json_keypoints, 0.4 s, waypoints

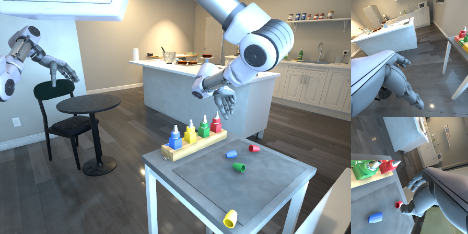R 202 -525 1032, -25 -34 -91, 80 -60 0, 48, tips 15 15 124, 23 79 125, 5 78 125, -11 40 66, -27 38 59. L 460 194 1146, -18 -26 -95, -77 64 -3, 96, tips 15 12 123, 26 -105 124, 5 -106 125, -16 -106 122, -40 -102 103. Base. Camera -581 -148 1347, 92 -17 -37, -18 -98 1
{"right": {"points": [231.6, -484.9, 1140.8, 174.5, -505.2, 1031.8, 229.2, -545.7, 1031.9], "thumb": [15.2, 15.4, 124.2], "index": [23.4, 78.6, 125.2], "middle": [5.0, 78.3, 125.1], "ring": [-11.3, 40.2, 66.0], "little": [-27.1, 37.6, 59.0]}, "left": {"points": [481.1, 225.9, 1259.6, 415.2, 231.3, 1143.9, 504.1, 156.9, 1147.9], "thumb": [15.0, 12.0, 123.1], "index": [25.9, -105.4, 124.4], "middle": [5.0, -106.2, 125.3], "ring": [-16.1, -106.3, 121.7], "little": [-39.7, -102.0, 103.2]}, "base": [0.0, 0.0, 0.000]}

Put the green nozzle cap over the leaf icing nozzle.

{"right": {"points": [163.4, -465.8, 1093.8, 73.1, -494.1, 1012.6, 115.5, -547.2, 1012.3], "thumb": [15.4, 15.5, 124.2], "index": [23.2, 79.3, 125.0], "middle": [5.0, 78.3, 125.2], "ring": [-11.5, 40.2, 66.1], "little": [-27.3, 37.5, 59.1]}, "left": {"points": [481.2, 225.9, 1259.7, 415.3, 231.3, 1144.0, 504.3, 157.0, 1148.0]}, "base": [0.0, 0.1, 0.000]}
